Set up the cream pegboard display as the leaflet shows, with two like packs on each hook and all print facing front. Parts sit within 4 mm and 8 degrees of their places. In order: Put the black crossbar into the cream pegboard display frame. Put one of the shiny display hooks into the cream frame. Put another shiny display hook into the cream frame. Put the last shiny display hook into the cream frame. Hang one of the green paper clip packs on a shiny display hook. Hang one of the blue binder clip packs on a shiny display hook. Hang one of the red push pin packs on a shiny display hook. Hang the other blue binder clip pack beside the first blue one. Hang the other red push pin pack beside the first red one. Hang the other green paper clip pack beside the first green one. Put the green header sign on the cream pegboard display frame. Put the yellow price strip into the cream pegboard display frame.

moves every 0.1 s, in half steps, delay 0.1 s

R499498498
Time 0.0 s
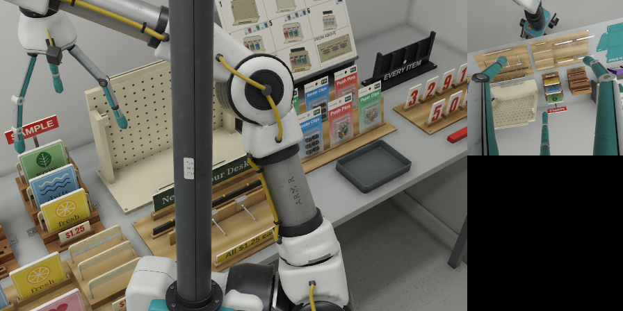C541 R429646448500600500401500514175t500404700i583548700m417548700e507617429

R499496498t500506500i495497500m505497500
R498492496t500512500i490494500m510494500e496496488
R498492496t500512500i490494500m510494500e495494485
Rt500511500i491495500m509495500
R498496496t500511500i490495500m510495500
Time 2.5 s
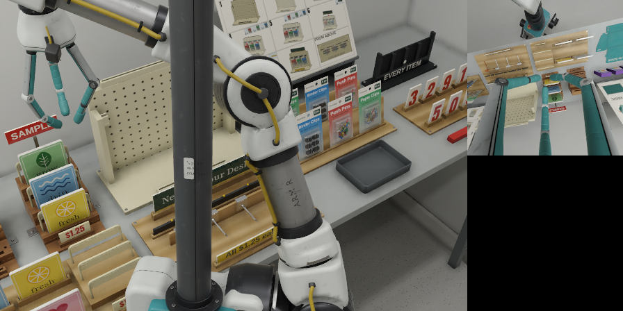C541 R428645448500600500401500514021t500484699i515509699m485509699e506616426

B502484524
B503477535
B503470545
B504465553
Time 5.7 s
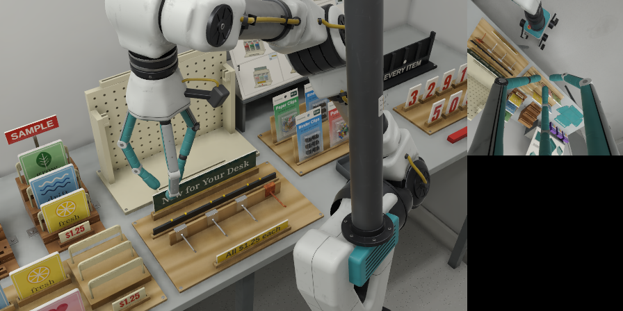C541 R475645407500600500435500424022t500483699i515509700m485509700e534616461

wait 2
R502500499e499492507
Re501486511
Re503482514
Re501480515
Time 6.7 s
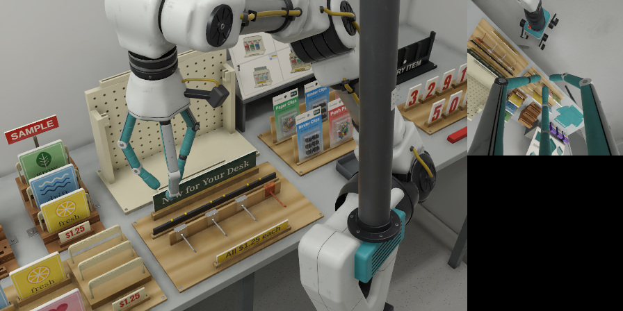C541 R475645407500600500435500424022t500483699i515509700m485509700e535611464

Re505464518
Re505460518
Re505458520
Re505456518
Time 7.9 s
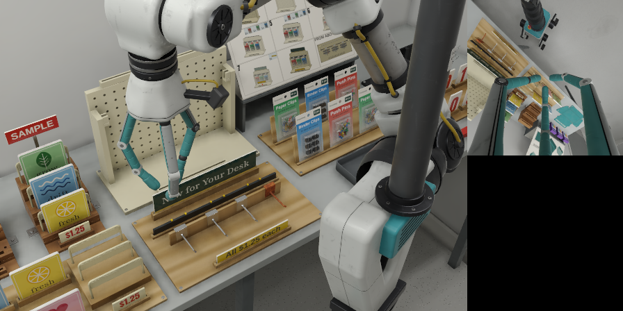C541 R475645407500600500435500424022t500483699i515509700m485509700e538590471

Re499454512
Re498454510
Re498454510
R503498496e497454508
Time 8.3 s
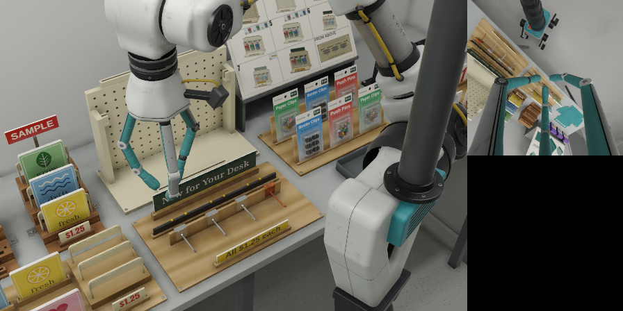C541 R475645407500600500435500424022t500483699i515509700m485509700e538582472

Re496454509
Re496454509
Re495454507
Re494454505
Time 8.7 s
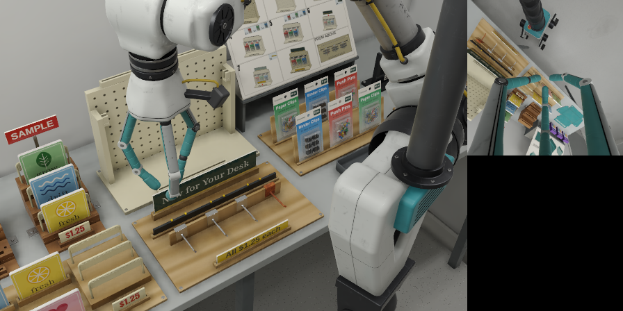C541 R475645407500600500435500424022t500483699i515509700m485509700e538575473

Re494454505
Re492454506
R501498497e491454504
Re491454504
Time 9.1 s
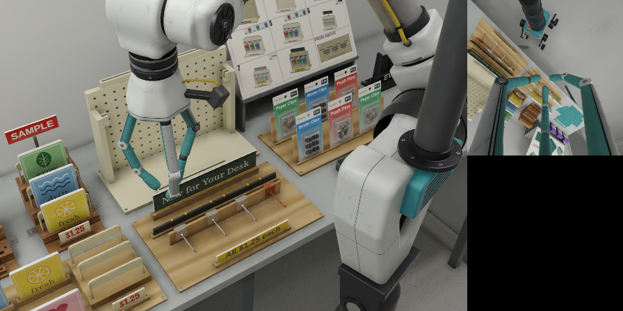C541 R475645407500600500435500424022t500483699i515509700m485509700e537567474

Re490454503
Re490458503
Re492462502
Re492470502
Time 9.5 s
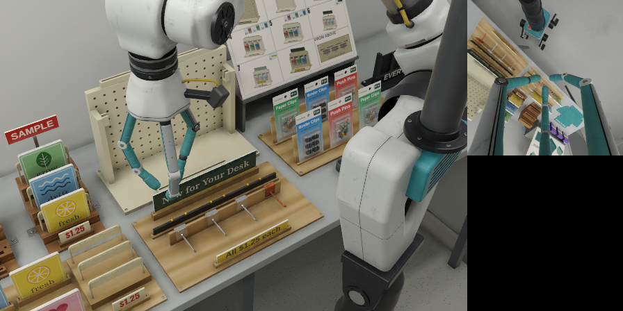C541 R475645407500600500435500424022t500483699i515509700m485509700e535560475

R501496497e494474501
Re494478501
hold
Re496484502
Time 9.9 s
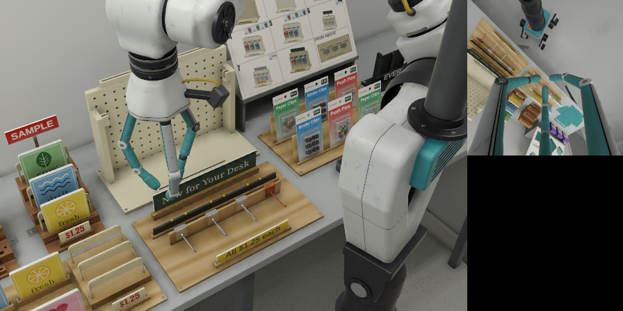C541 R475645407500600500435500424022t500483699i515509700m485509700e534555474

hold
hold
hold
hold
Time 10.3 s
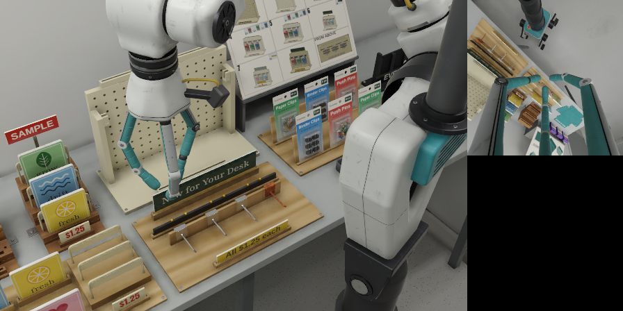C541 R475645407500600500435500424022t500483699i515509700m485509700e534553474

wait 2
R496500496499502503500
R488502495498502505500
R479506493497504508500
R470510490495506512500
R461514488492508515500e490504507
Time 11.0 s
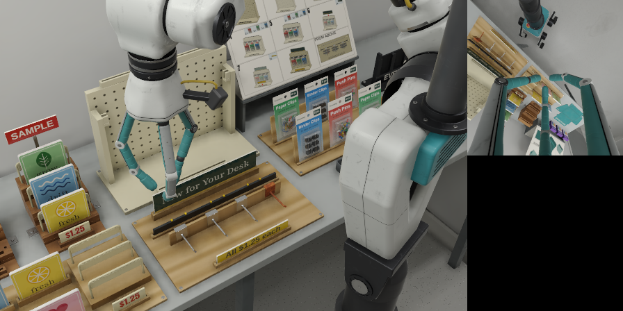C541 R474645407498600499435498424022t500483699i515509700m485509700e534553474

R452516484489510519500e489506510
R444518481487510522500e488508513
R439518477486512525500e489510510
R435520472482510527500e490512512
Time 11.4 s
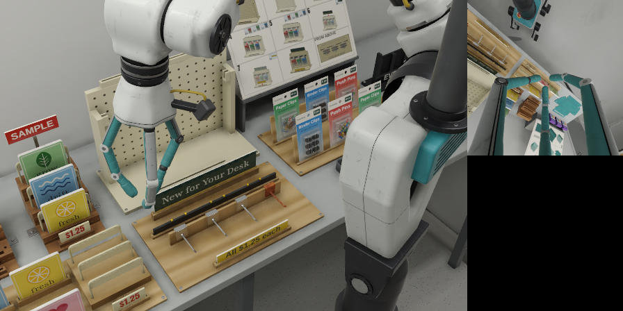C541 R465648405489599494431488428022t500483699i515509700m485509700e532554475

R433516464479510529500e490512512
R432516458473508531500e489514514
R437514451471506530500e489516514
R444512443465502529500e488518517
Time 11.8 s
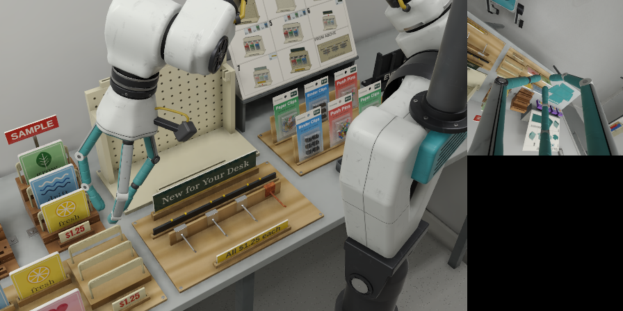C541 R453651399473595485431470435022t500483699i515509700m485509700e530556477

R455510433462498526500e487518518
R469506424455494522500e485520519
R486504415454488519500e484522521
R509498406449482514500
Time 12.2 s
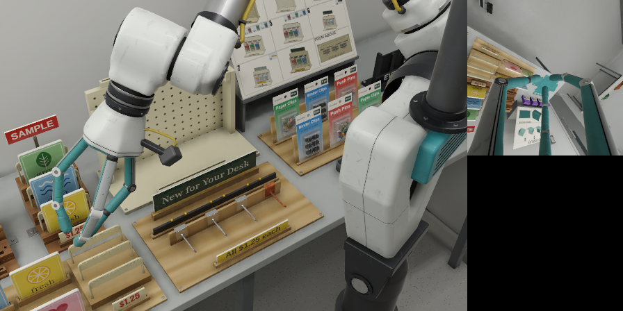C541 R443652388460585467436448443022t500483699i515509700m485509700e528559479

R530488400445472512500
R551476401444464508500e481538543
R565460411445456507500e480548555
R570444429452452511500e483554564
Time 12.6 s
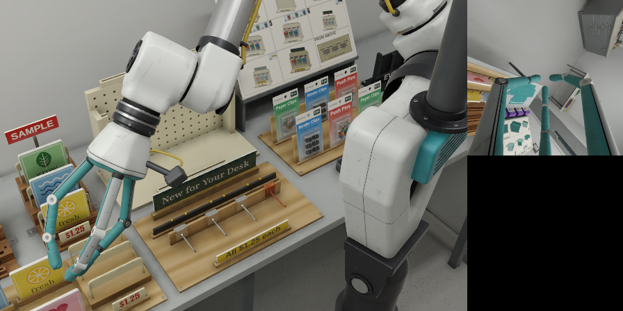C541 R446650371460569440447429454022t500483699i515509700m485509700e525563483

R567428451458450519500e482566576
R553418476462452528500e486572583
R539414498467456537500e491580589
R524416521471460544500e497588593
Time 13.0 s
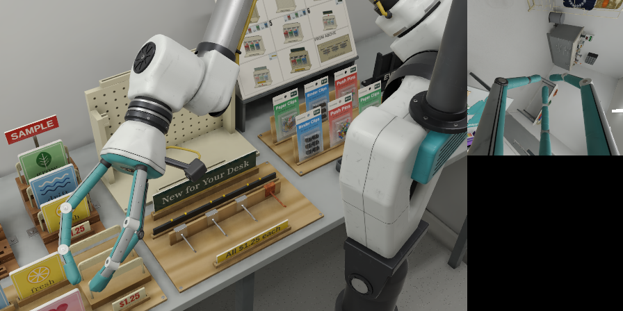C541 R457638360474548416466414461022t500483699i515509700m485509700e523572494

R514424542476466550500e503596595
R512436559480470550500e510598591
R516456568486474547500e515600589
R522480576491476540500e522598583
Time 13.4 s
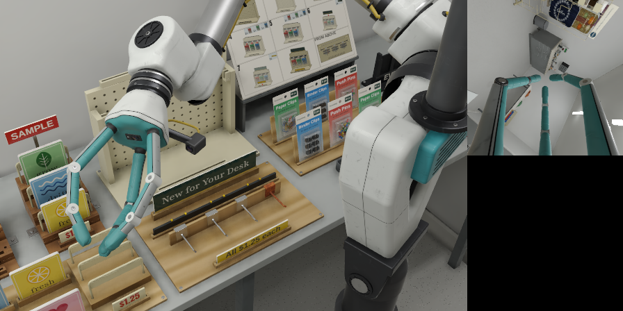C541 R461626364481532407492405469022t500483699i515509700m485509700e523586508

R533504580499478534500e528594578
R542532584505478524500e533586571
R548556586513478516500e537580564
R552582590521480507500e540574558
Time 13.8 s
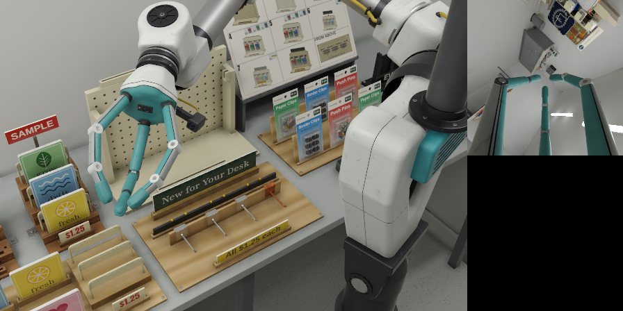C541 R466623378488524404520405474022t500483699i515509700m485509700e527601522

R552604595530482501500e544572556
R548624601538486495500e547566553
R541640609544492489500e545564545
R534652617549498486500e549558545
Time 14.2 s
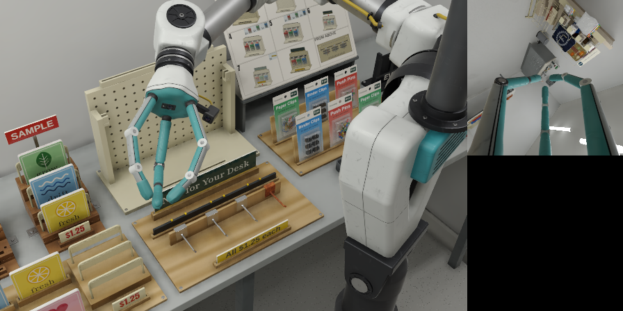C541 R475638394496536407525410464022t500483699i515509700m485509700e534613531

R527658625553504485500e549558540
R523660634556510483500e549552536
R517658641558516482500
R514654648558520482500e547542528
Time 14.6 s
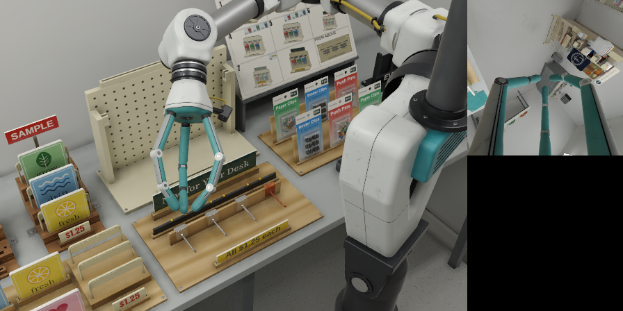C541 R481665415499559420518421441022t500483699i515509700m485509700e542623538

R511648651558524482500e546544524
R511640651556528483500e547554523
R512628653556532483500e546542520
R515616649553532485500e545534518
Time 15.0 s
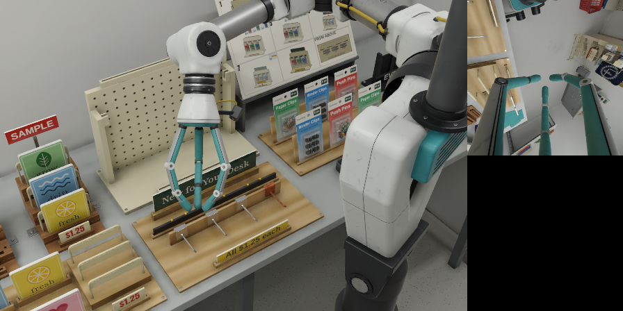C541 R483691441498581442501442419022t500483699i515509700m485509700e550630542

R516602644551532486500e541530515
R518590639547532487500e538526512
R519578631546532488500e535522512
R520566620542530490500e535520512
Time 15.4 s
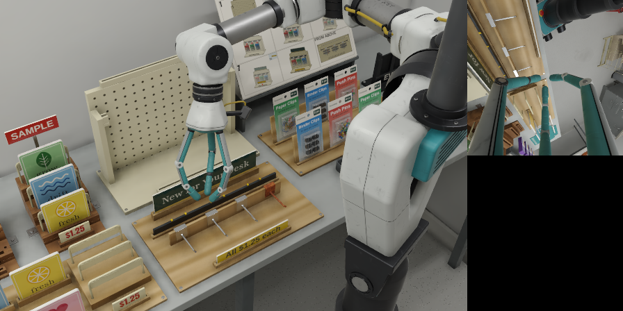C541 R485710467497594466482466408022t500483699i515509700m485509700e558636545

R521556608536528491500e531518509
R521546595532524493500e529516508
R518536580528520493500e523514506
R517528565524518495500e521514505
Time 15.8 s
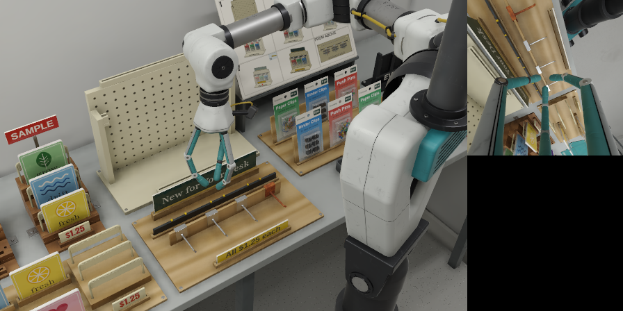C541 R488721488498599487465487407022t500483699i515509700m485509700e563639547

R513520552519514497500
R509514536514510497500
R506506521
hold
